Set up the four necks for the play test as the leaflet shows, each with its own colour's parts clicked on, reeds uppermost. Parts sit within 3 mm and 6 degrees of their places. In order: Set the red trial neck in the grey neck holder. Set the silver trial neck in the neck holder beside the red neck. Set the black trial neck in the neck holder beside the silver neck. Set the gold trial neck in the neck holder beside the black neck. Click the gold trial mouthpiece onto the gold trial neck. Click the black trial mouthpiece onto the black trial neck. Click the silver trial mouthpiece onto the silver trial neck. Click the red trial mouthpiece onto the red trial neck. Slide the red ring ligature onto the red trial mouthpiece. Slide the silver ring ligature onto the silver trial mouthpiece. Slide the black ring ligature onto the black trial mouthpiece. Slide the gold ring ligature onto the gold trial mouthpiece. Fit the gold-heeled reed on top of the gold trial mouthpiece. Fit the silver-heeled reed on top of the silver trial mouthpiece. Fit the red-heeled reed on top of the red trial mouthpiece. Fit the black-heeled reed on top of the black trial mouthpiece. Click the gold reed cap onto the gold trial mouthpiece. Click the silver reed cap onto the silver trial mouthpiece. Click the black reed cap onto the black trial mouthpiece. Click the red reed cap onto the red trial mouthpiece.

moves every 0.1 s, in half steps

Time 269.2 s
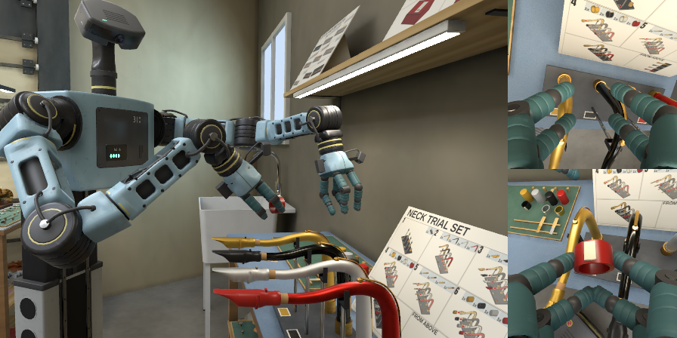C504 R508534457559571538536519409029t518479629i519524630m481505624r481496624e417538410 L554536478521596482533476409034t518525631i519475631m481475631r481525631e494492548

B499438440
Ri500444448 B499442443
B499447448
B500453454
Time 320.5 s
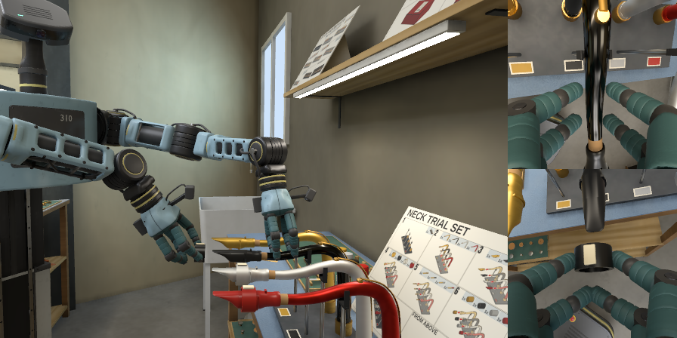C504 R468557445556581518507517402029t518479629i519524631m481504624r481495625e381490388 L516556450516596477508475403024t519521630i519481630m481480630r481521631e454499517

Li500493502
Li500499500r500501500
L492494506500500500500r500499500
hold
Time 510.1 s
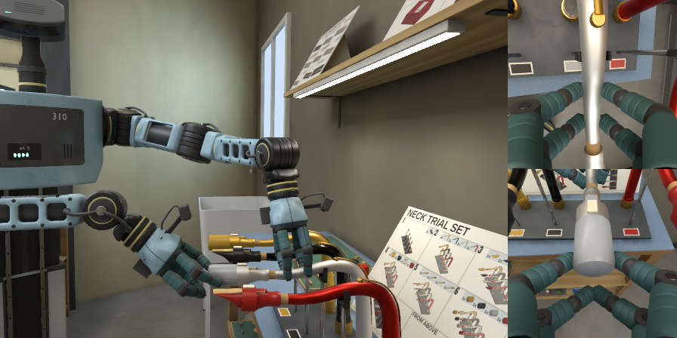C504 R480561417578562509512500401028t518480630i519524630m481506625r481496625e360523402 L520556422516596477508476403012t519514630i519486631m481487630r481513630e462499496

R489494503t500499500i500501500m500501500r500499500 L495496503t500501500i500499500m500499500r500501500
R489494503498500499500t500498500i500502500m500502500r500498500 Lt500502500i500498500m500498500r500502500
R487496500t500496500i500504500m500504501r500496501 L494492504t500504500i500496500m500496500r500504500
R470496497t500491500i500508500m500515503r500484503 L491470508t500507500i500493500m500493500r500507500
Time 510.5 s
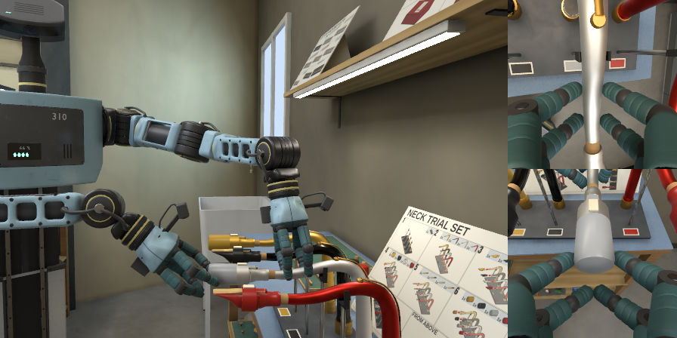C504 R478561418578562509512499401036t518476630i519528631m481509626r481493626e359524402 L520556423516596477508476403019t519517630i519482631m481483631r481516631e461498494

R447492494t500489501i500509500m500518504r500481505e457502471 L489442515t500508500i500493500m500492500r500508500
R429476486493496502500t500495501i500505500m500517504r500481504 L484412524t500505500i500495500m500494500r500506500
R419460478484490505500i500499500m500512502r500487503 L478396535t500501501i500498500m500497500
R414444460463480509500m500507501 L466408560
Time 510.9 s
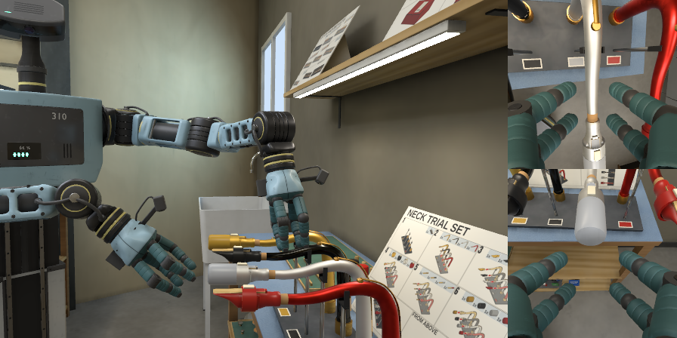C504 R469557415577563508514496401049t518469631i519534631m481526630r481474630e351523395 L518544425516596477508475403031t519523630i519477631m481477631r481523631e467495503

R411438444445470516500r500495501 L453430588
R415438431430462522500m500503501 L439456617
R419442426424456526500e462416450 L430472633
R426448422423452530500 L427482642
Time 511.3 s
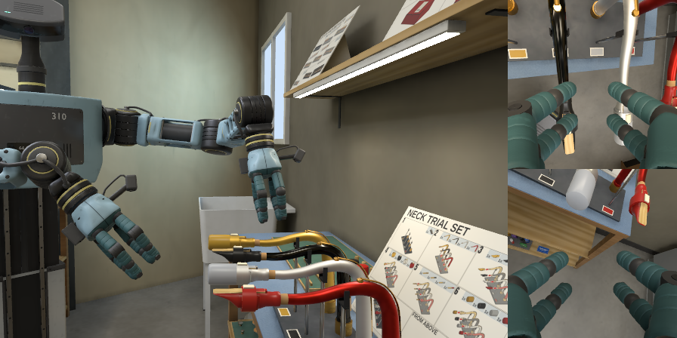C504 R453547403568573496538460417045t518469631i519531631m481530631r481470631e342512386 L507534446517596476508475404030t519523631i519477631m481477631r481523631e473495527

R434450418422452534500 L425482642
R445452417425450539500 L425482642
R453452418426450541500 L426484640
R461452418429450544500 L432486627
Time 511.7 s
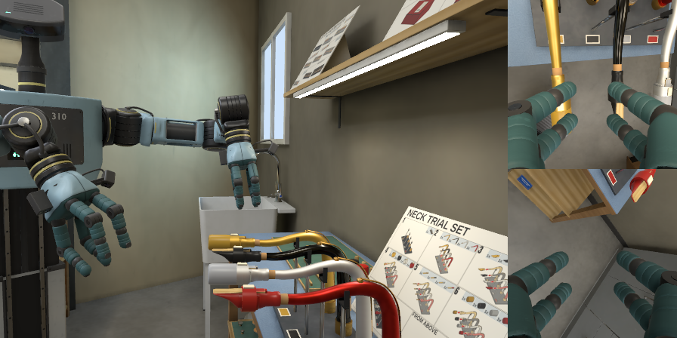C504 R444540390557580482565443450045t518469631i519531631m481531631r481470631e338500381 L497531467517596476508475404030t519523631i519477631m481477631r481523631e470493553

R469454421432450548500 L442488607
R479454422435450553500e530440503 L461492569
R489458423437450558500e541440509
R503460425441450561500e559442519
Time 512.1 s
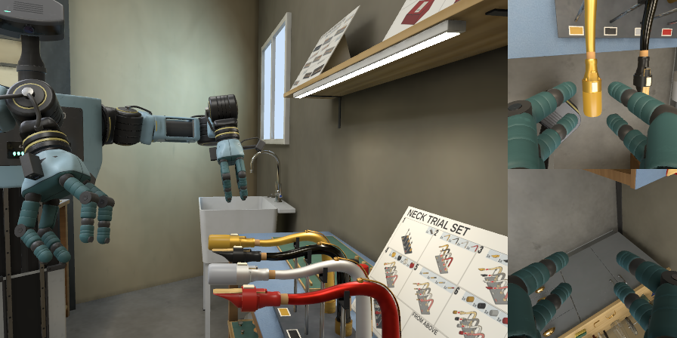C504 R440532375538584462591459501045t518469631i519531631m481531631r481470631e342490381 L489530481516596477508475404030t519523631i519477631m481477631r481523631e463489567

R515466427446450563500e573450528
R526470439454456559500
R528474452463464551500
R519482473474478534500
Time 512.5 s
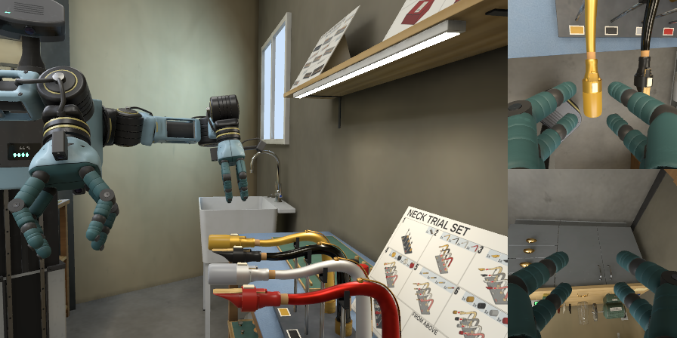C504 R444527364522583448595494531045t518469631i519531631m481531631r481470631e354483386 L489530481516596477508476403030t519523631i519477631m481477631r481523631e463490567

R509490486486488518500
R499496496 L496498501
hold
hold
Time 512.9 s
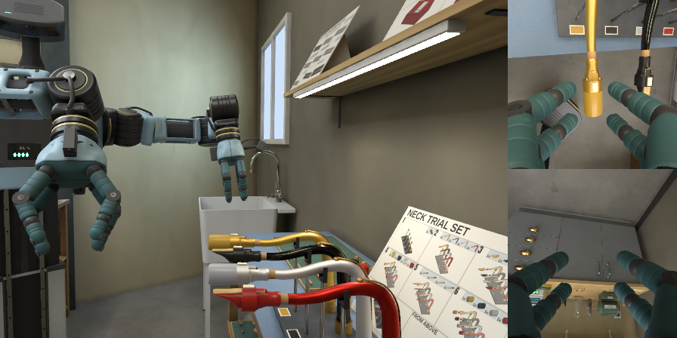C504 R445526363519581445594501534045t518469631i519531631m481531631r481470631e357482388 L489530481516596477508476403030t519523631i519477631m481477631r481523631e463490567

hold
hold
L500498500
L500498500
hold
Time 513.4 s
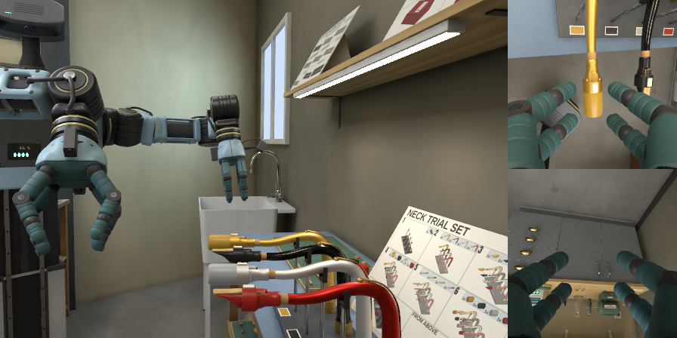C504 R445526363519581445594501534045t518469631i519531631m481531631r481470631e357482388 L489530481516596477508476403030t519523631i519477631m481477631r481523631e463490567

hold
hold
B501501502
B503506509
B505512520
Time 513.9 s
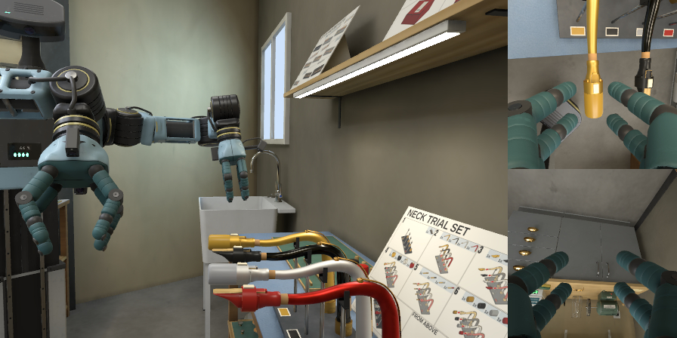C504 R447526364520581446594500535045t518469631i519531631m481531631r481470631e359482389 L490530482516596477509476403030t519523631i519477631m481477631r481523631e464490569

B508519531
B510525541
B513531551
B514536559
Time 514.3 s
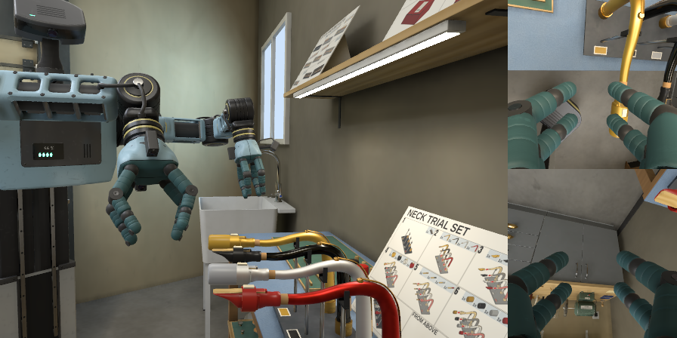C504 R467527377525582448590500544045t518469631i519531631m481531631r481470631e382482395 L500530499518596479518476405030t519523631i519477631m481477631r481523631e465490585

B516541566
B517545571
B518547576
B518549580
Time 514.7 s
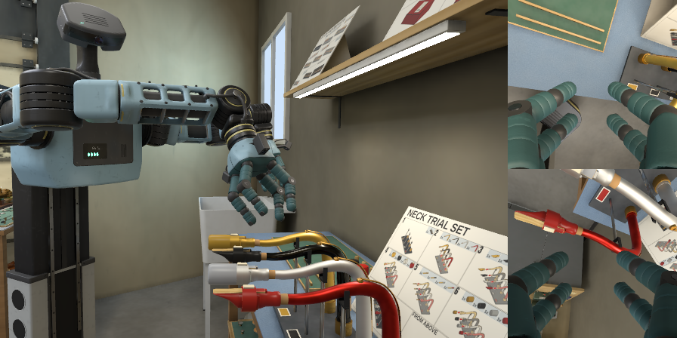C504 R507527411535581454580500561045t518469631i519531631m481531631r481470631e421482413 L514530537522596483537476410030t519523631i519477631m481477631r481523631e463490616

B519550582
B519551582
B519550580
B518548578
